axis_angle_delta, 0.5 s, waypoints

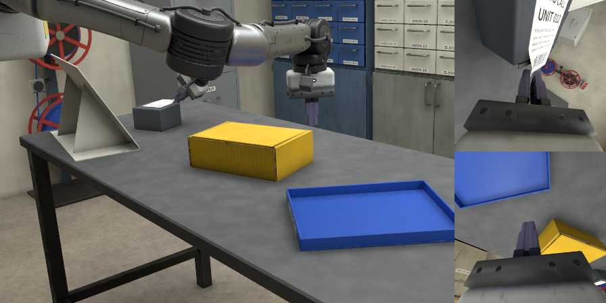R 613 -232 173, 0 0 -100, -96 27 0, 0. L 474 614 89, -53 58 -62, -42 46 78, 6. Base. Camera 140 -1412 484, 22 93 -28, 97 -25 -7

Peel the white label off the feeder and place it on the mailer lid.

right position: -0.1 0.1 -0.1; rotation: 0.66 0.75 0.01 0.1; gripper: 0.0
left position: -0.3 0.3 -0.1; rotation: 0.66 0.67 0.34 0.3; gripper: 0.0
base: 0.0 0.0 0.0
